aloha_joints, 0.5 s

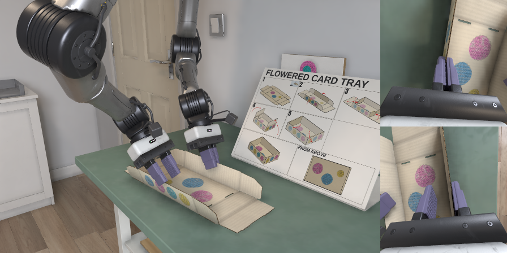R joints -35 29 -66 95 -62 -78 -38, -29 -188 64, 53 -33 -78, -68 -72 -16, 30. L joints -10 14 -78 89 -24 -45 -132, 77 -79 45, 28 -43 -86, -68 -72 14, 1. Torso joints 706. Base. Camera 85 -909 417, -7 95 -30, 100 7 -3
[-0.174, 0.244, -1.361, 1.548, -0.414, -0.794, -2.312, 0.01, -0.612, 0.501, -1.148, 1.650, -1.074, -1.367, -0.656, 0.32, 0.706, 0.000, 0.000, 0.000]

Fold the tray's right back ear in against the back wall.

[-0.174, 0.243, -1.361, 1.547, -0.414, -0.794, -2.313, 0.00, -0.722, 0.404, -1.208, 1.566, -1.259, -1.516, -0.588, 0.32, 0.706, 0.000, 0.000, 0.000]
